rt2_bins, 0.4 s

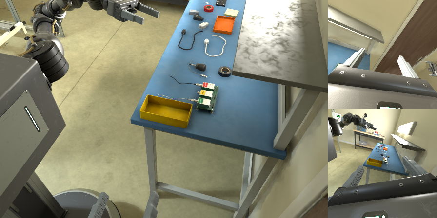R 460 -62 1151, -5 100 -7, 90 8 43, 110. L 315 495 1220, 97 -21 -11, -17 -95 26, 93. Camera 590 -243 1654, -19 64 -75, 96 29 0

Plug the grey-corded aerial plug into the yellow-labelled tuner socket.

0 128 128 128 128 128 128 0 148 164 78 143 145 124 78
